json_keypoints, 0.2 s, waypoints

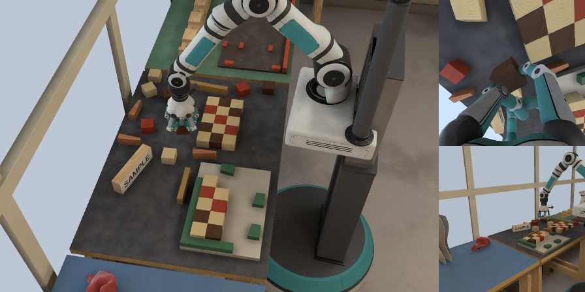R 563 95 104, 1 0 -100, -29 96 0, 39, tips 0 28 100, 31 -9 151, 16 22 109, -16 22 109, -31 -9 150. Base. Camera 96 1303 1467, 17 -63 -76, -97 -25 -1
{"arm": {"points": [562.4, 95.2, 224.2, 571.7, 67.0, 104.3, 554.9, 123.4, 104.2], "thumb": [0.0, 28.1, 99.8], "index": [31.0, -9.3, 150.8], "middle": [15.6, 21.9, 108.6], "ring": [-15.9, 22.0, 108.6], "little": [-30.8, -9.4, 150.1]}, "base": [0.0, 0.0, 0.000]}

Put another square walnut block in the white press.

{"arm": {"points": [515.3, 133.2, 226.2, 524.1, 105.7, 106.2, 505.6, 160.6, 106.3], "thumb": [0.0, 28.0, 99.9], "index": [22.4, -8.5, 148.8], "middle": [15.6, 21.9, 108.7], "ring": [-15.3, 21.2, 108.2], "little": [-22.2, -8.5, 147.7]}, "base": [-0.4, -0.2, 0.000]}
